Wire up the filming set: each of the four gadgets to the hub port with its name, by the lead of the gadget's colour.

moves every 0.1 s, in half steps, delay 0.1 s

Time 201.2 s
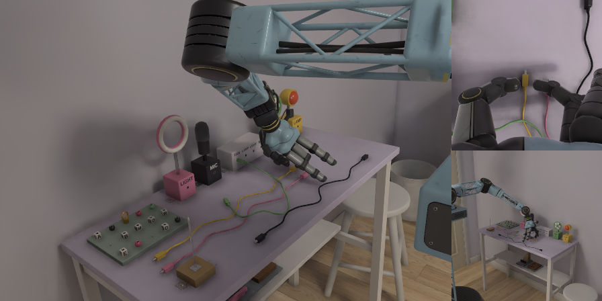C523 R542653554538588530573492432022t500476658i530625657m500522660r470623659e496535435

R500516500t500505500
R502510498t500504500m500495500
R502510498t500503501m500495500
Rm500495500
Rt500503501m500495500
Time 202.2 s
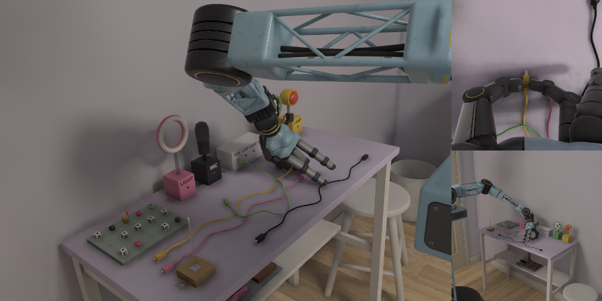C523 R541655554538588529573491432005t500483656i530619662m500512659r470625657e496536436

Rt500519489i500492506m500469478r500493506
Ri500492505r500491507
R502502498t500520488i500492505m500469477r500493506
R504494500i500492505r500493506
R514482510i500492505m500468477r500492506
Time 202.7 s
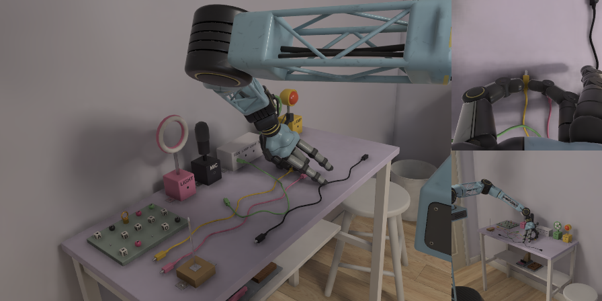C523 R542655554538588529573491432005t500484657i530607670m500512660r470623659e496536436

R533470523i500492505m500468476r500492506
R557464544502496502500t500518490i500492504m500471480r500492506
R576460562502492500500t500514492i500492504m500476484r500492505e538468561
R582456572500490498500t500511494m500481488r500492505e544470563
R578448574500486498500t500513493m500479487r500492505e548466565
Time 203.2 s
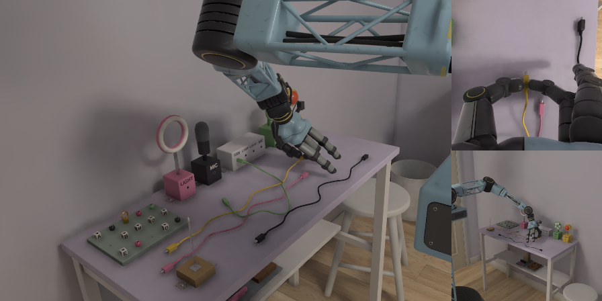C523 R555646564537588531575491435005t500484657i530595677m500512660r470610668e504528447

R572440574500482498500t500515492i500499500m500476484r500492505e550458561
R566432574502478496500t500517490m500473481r500492505e552450559
R556426575502474494500t500519488m500470478r500492504
R544416575502468494500t500520487i500501499m500468476
R532408573502462492500
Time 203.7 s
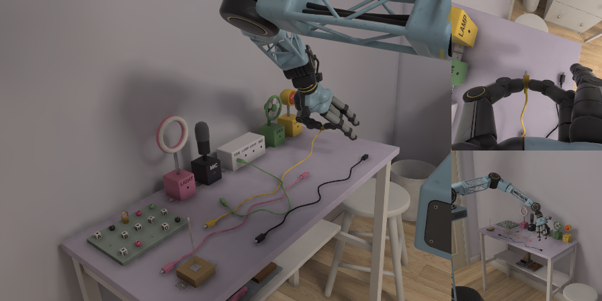C523 R573629584534586538586488451005t500484657i530593677m500512660r470598675e518514462

R524404575502456490500r500497501
R516408572502452490500
R512416568502450490500
R505432556502448490500
R499452544500448490500
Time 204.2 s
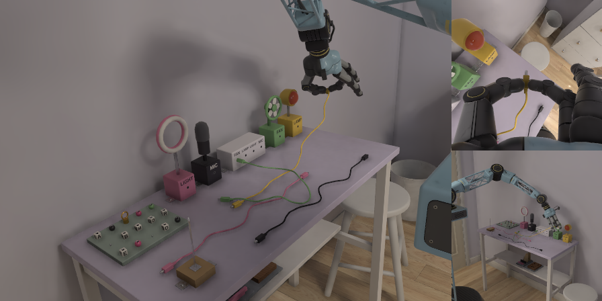C523 R578605604523583550597479491005t500484657i530594676m500512660r470594676e536492470

R493488530500448490500
R491522520502448490500
R488558512502452492500
R488582506500454494500
R486602502500458494500
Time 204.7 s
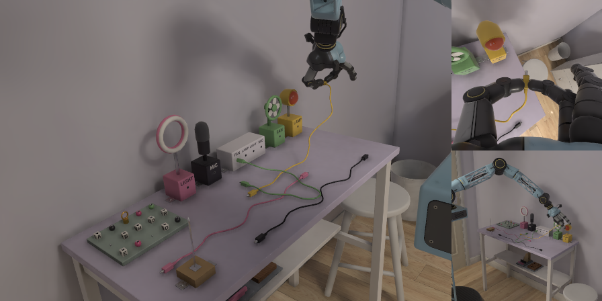C523 R576609610506582557588469535005t500484657i530594676m500512660r470594676e560485480

R490614502500462494500
R490622498500466496500
R490624496500470496500
R486606502500476498500
R476582509500480498500
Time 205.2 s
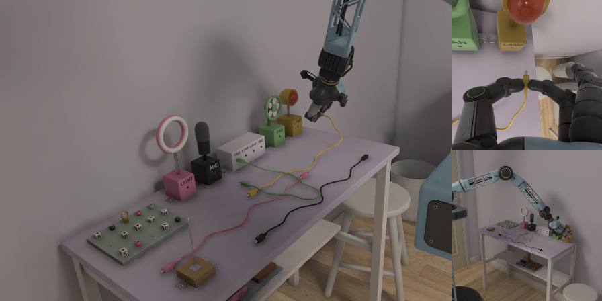C523 R573639611494583556570464561005t500484657i530594676m500512660r470594676e582501493

R478550511500486500500
R484526508
R492510506
R494504502500500500500t500518488m500470478r500499500
R498502498t500515491i500496502m500474483r500495502
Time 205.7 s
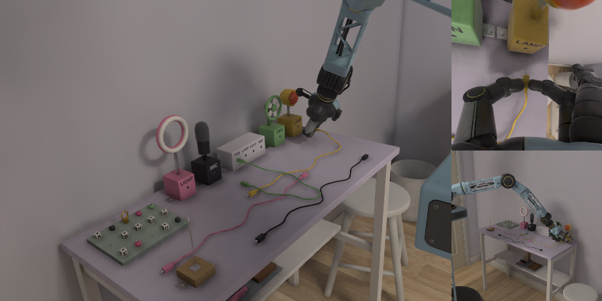C523 R568648614490583555565463567005t500484657i530594676m500512660r470594676e583509495

Rt500512493i500493503m500479487r500493503
Rt500509495i500496502m500483490r500496502
Ri500501500r500501500
Ri500503499r500504498
R496500504t500510495i500503498r500504498
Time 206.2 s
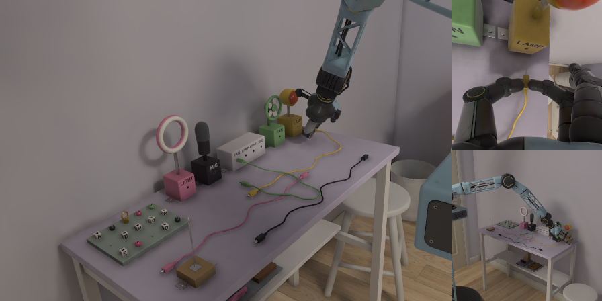C523 R568649614490583555565463567005t500483658i530591678m500512660r470591678e583509495

R488500510
R478500517502500500500
R471500523i500502499r500502500
R473500523
R476500517
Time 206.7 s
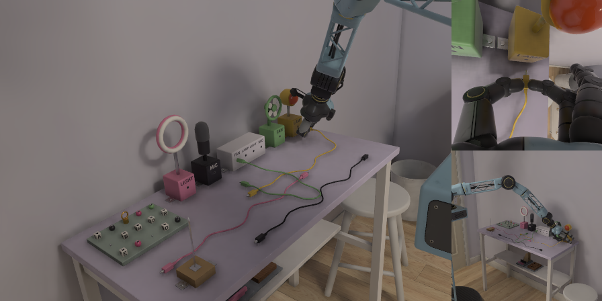C523 R563649619490582556565463567005t500483658i530593676m500512660r470595677e576514494

R484500510
R492498508502498498500
R494498506
R494500504
R492500506
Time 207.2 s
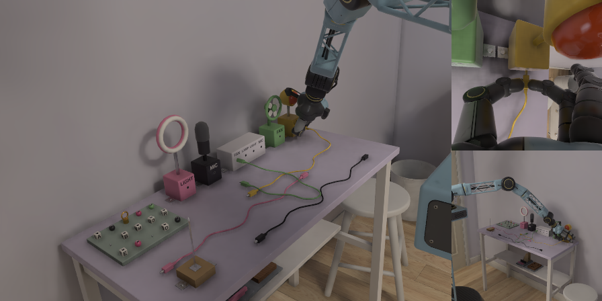C523 R560649621490582556564462567005t500483658i530594676m500512660r470595677e573517494

R490502508
R488502510t500511494i500501500m500481489r500500499
R486504514t500513492m500478486
R486502514t500515491m500475484
R488504512t500517490m500472481
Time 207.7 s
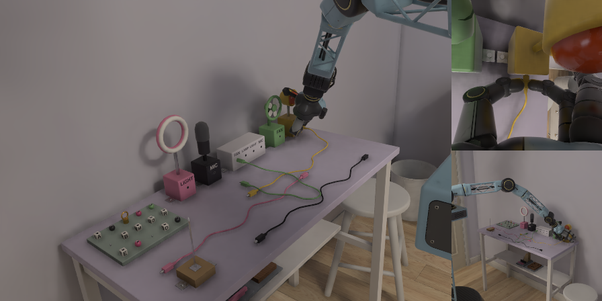C523 R559649623490582556564462567005t500483657i530595676m500512660r470594676e571520494

R488504512t500519488m500470478
Rt500520487m500468476
hold
hold
R496502506t500514493m500477486
R500500502t500503498m500494497
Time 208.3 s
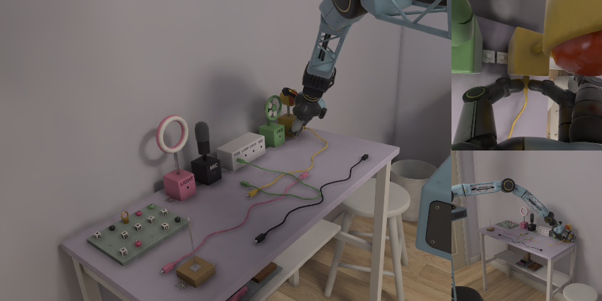C523 R559649623490582556564462567005t500484657i530595676m500512660r470595676e571520494

R500500500t500499500m500499500
Rm500501500
Rt500499500
R502502500t500499500
R508498494t500496500m500502500
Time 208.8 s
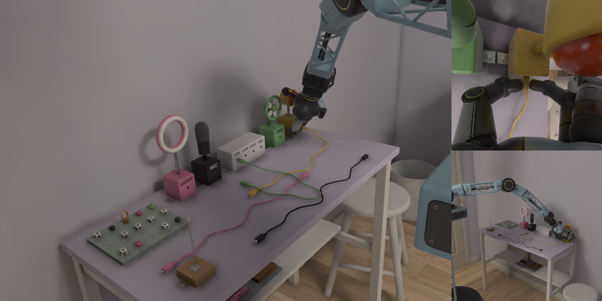C523 R558649623490582556564462567009t500482657i530595676m500514660r470595676e571520494

R518492484498502500500t500491501i500512494m500509499r500512494
R531474469498502502500t500489500i500520489m500513499r500520489
R535460453498502504500t500494501i500520488m500509500
R512458432496504506500t500498500i500516489m500503500r500515490
R478470413492506506500t500503500i500513490m500498500r500513490
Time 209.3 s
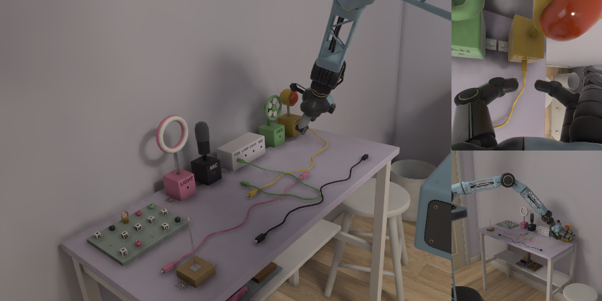C523 R564642612489582556566464566029t500472658i530616664m500525660r470615665e580503493

R445486401492506506500t500505500i500508493m500499500
R429496396492504508500t500507499i500500499m500494498r500501499
R425502392492506508500t500501500i500502498m500498500r500502498
R425502394492506506500t500502499i500499501m500494498r500499501
R421502392492504506500t500498501i500503498m500501501r500503498
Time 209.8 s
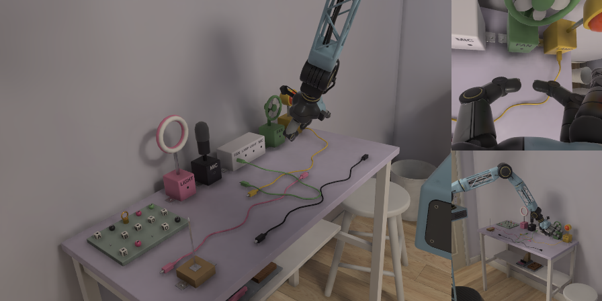C523 R547640585487584552572472564020t500477657i530624658m500520659r470623658e578487487

R425502394492506508500t500499501i500501499
R427500396490506508500e486470482
R423502394490506508500e484476484
R423502394492506508500
R425502394492504506500
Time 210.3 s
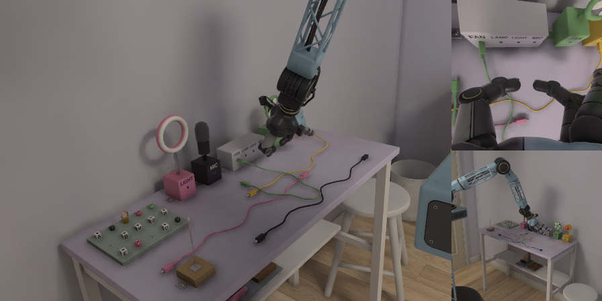C523 R526641557483586547577482561022t500477658i530624657m500522660r470623658e575479483

R425502396492504506500
R427502398492506508500
R436508410494506508500
R450516429494504506500
R469522459r500502498
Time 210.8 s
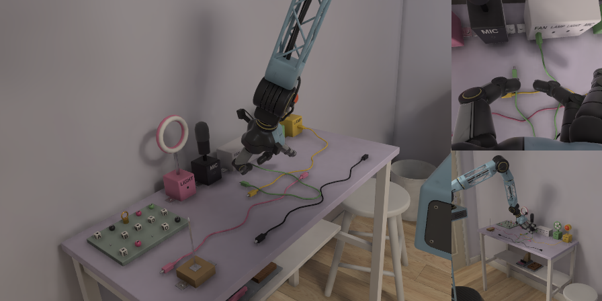C523 R508642532480588544581490558022t500477658i530624657m500522660r470623658e569478481

R488522482496500502500
R498514496498500502500
hold
R500498500
hold
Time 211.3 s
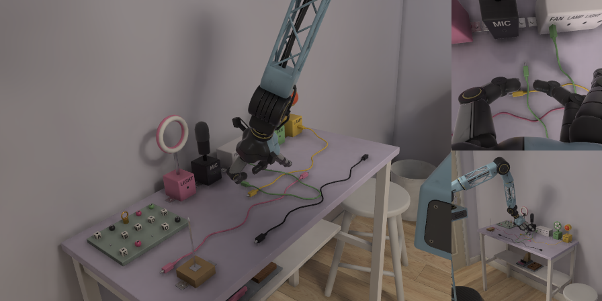C523 R506645530479588543581491558022t500476658i530624657m500522660r470623659e568481482

hold
hold
R496510508500496500500
R492520518500490500500
R491530524500486500500
R491534524500484500500
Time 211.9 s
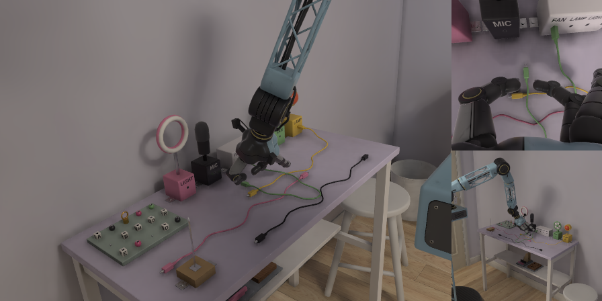C523 R505648532477588542578491561022t500476658i530624657m500522660r470623659e568485484

R492532514
R498528506500496502500t500502500m500499501r500502498
R500522500t500505500m500496501
R500518500m500495500
Rt500504500m500494500
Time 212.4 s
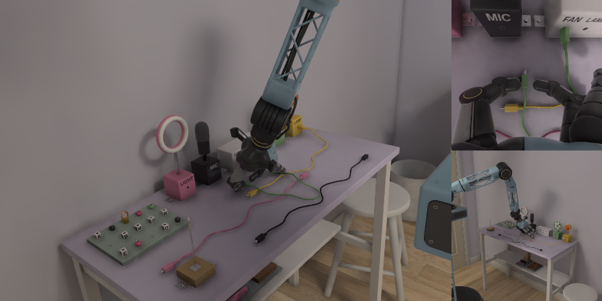C523 R504655535475588540574491566017t500479658i530624657m500520661r470623658e569491486

R500508500t500503500m500494500
Rm500495500
Rt500499501m500498500
Rt500506497i500497503m500487493r500498502
Rt500514492i500494505m500476484r500495505
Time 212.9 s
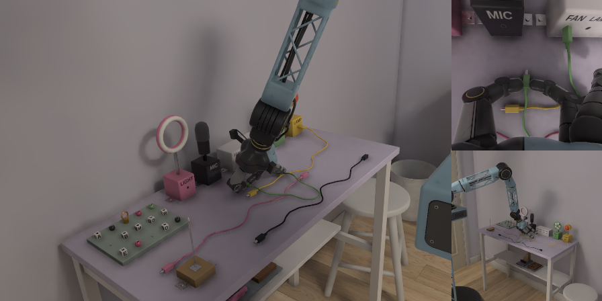C523 R504656535475588540574491566009t500482657i530624657m500514661r470625657e569491486

Rt500520488i500493506m500468476r500491508
Ri500492506
Ri500492506
Rt500519488i500492506r500490508
Ri500492505m500469477
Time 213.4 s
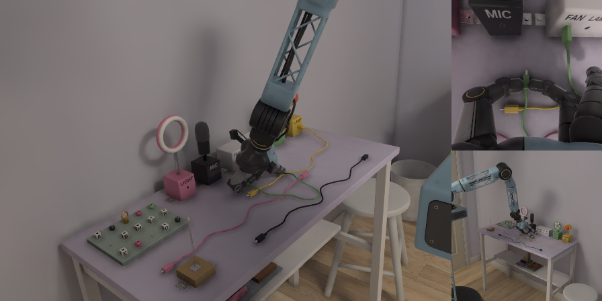C523 R504656535476588541574490566005t500483657i530614666m500512659r470623658e568491486

R500500500i500492505
R500492500t500520488i500492505r500492506
R500474502i500492505r500492506
R504452504i500492504m500468477r500492506
R512422512498500502500t500518489i500494503m500469478r500492506
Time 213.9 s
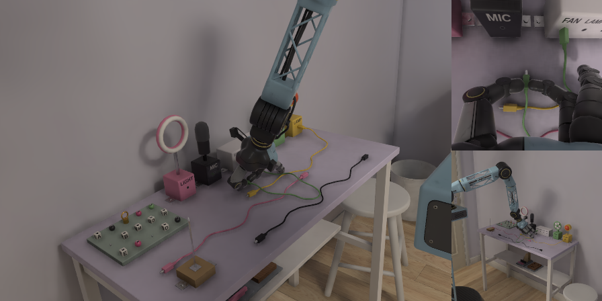C523 R504652535475588540574491566005t500484657i530602673m500512660r470616664e569486485

R517400520t500515491i500494503m500474483r500492505
R521390527500500500500t500512494i500492504m500478487r500492505
R525390531500500498500i500495502m500479487r500492505
R531394539502500498500t500514492i500498500m500476484r500492505
R537398545502500498500t500516490i500501499m500473481r500492504
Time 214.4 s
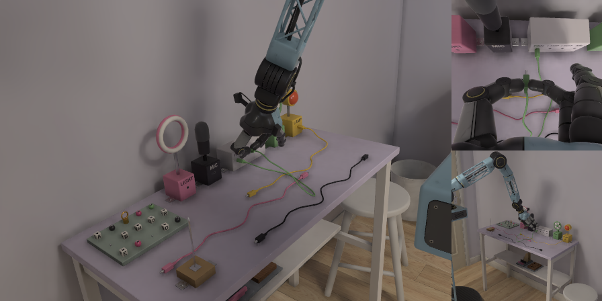C523 R510625542475588540574491566005t500484657i530592678m500512660r470604672e568462471

R547408555502498496500m500473482
R552422565502498496500
R558450576504500496500t500516491r500496501
R564476586504500494500t500514492m500476485r500496502
R564504590t500511494i500498501m500481489r500495502e501532526
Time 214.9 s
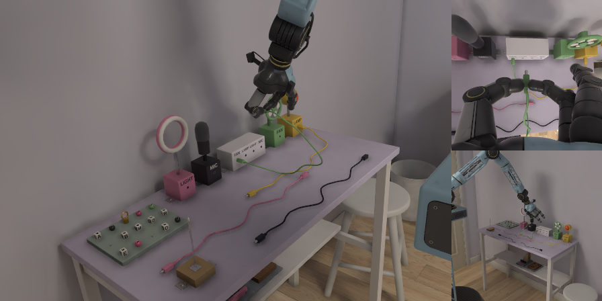C523 R524606559477588542574487566005t500484657i530593677m500512660r470595676e564455463

R558520590504500496500t500509496i500499500m500483491r500498501e511546542
R560534590506500496500t500510495i500501500m500482490e519554552
R556542587506498496500t500513493m500479486r500501499e523560553
R552556579506498496500t500515492i500502499m500476484r500502499
R550570569510498494500t500516490m500473481
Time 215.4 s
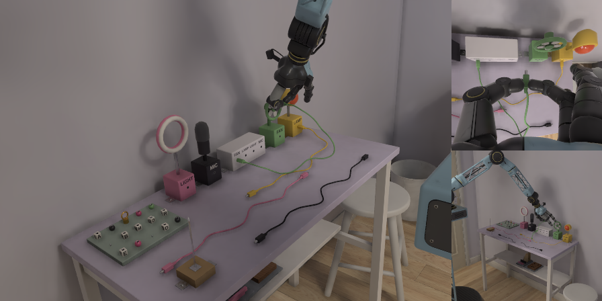C523 R540613582480587544572483567005t500484657i530594677m500512660r470593677e568470476

R547586547514498490500t500518488m500470478
R543598525516498486500t500520487m500468475
R534602505518496484500
R526600495518496484500
R510580500514496488500
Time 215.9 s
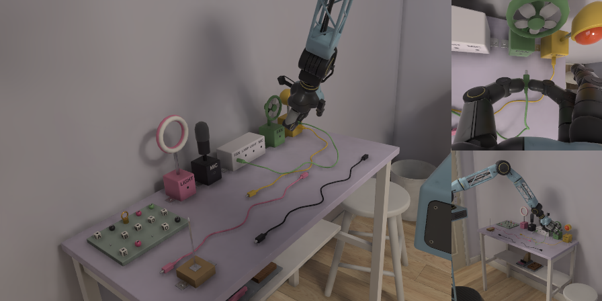C523 R552638591489584553566466567005t500484657i530594676m500512660r470594676e579489488

R490558506510498492500
R484530510
R486514506
Rt500518488m500469477
R498500502t500515491i500497502m500474482r500496502
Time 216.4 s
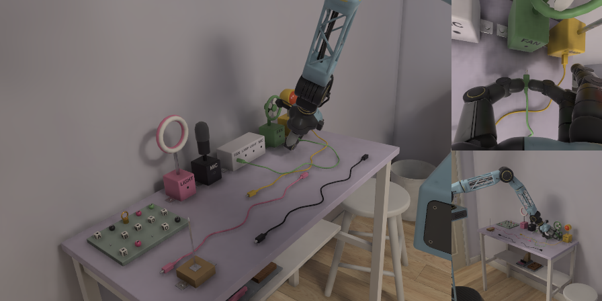C523 R550648593492581558563459566005t500484657i530594676m500512660r470594676e577497491

Rt500512493i500493503m500478486r500493503
Rt500509495i500495502m500483490r500495502
Ri500499500r500499500
Ri500503499r500503499
Ri500504498r500504498
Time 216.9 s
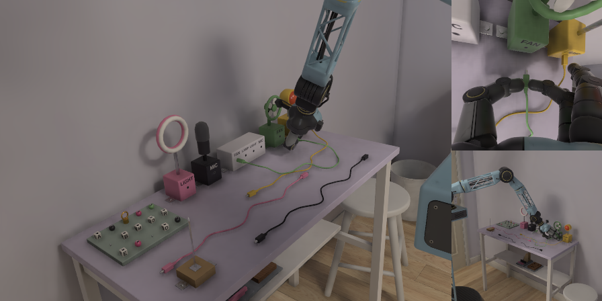C523 R550648593492581558564459566005t500483657i530590678m500512660r470590678e577497491

R494500504
R486500512
R474500519i500502499r500502499
R469500523502500500500
R471500521
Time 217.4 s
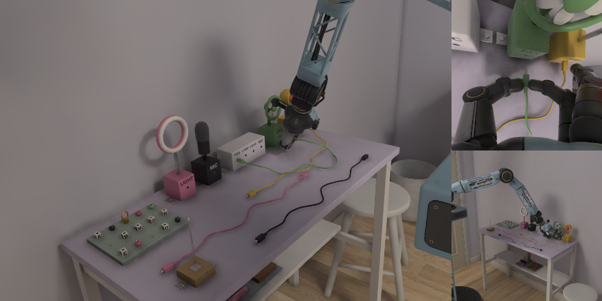C523 R545649597492581558564459566005t500483657i530593676m500512660r470593676e569500489

R478500517
R486498512
R490500506
R494498506
R494500506
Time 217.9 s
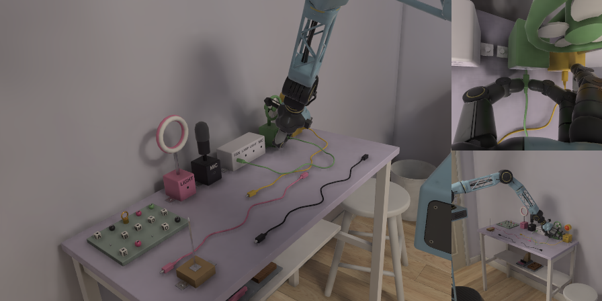C523 R542649600492581559564459565005t500483657i530594676m500512660r470594676e563503488

R492500506
R490502508
R488502512t500511494i500501500m500480488r500501500
R486504514t500513493m500477486
R486504516t500515491m500474483
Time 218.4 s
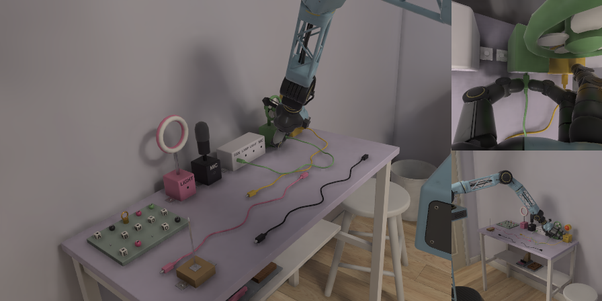C523 R540649602492581559564459565005t500483657i530595676m500512660r470595676e559506487

R488504512t500517490m500472481
Rt500519489m500469478
Rt500520488m500468477
hold
hold
